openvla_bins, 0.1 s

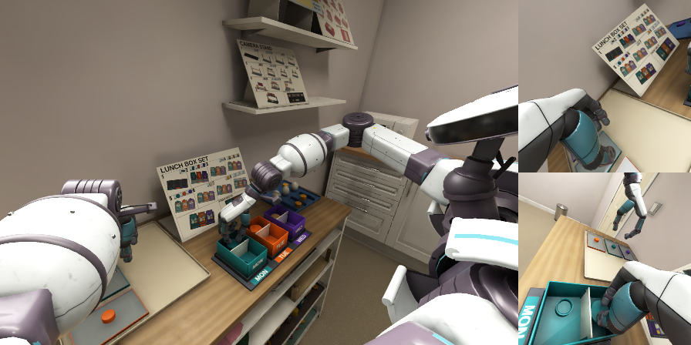R -91 233 818, -7 92 40, -93 8 -35, 3, tips 22 41 153, 24 75 155, 9 54 93. L -360 206 635, -7 91 41, 41 40 -82, 43, tips 22 -26 153, 34 -90 155, 9 -90 154. Base. Camera 628, 7 -91 -41

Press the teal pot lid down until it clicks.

128 130 129 128 128 128 6 128 128 128 128 128 128 128 128 128 128 128 128 128 128 128 95 128 128 128 128 128 128 128 128 128 128 128 128
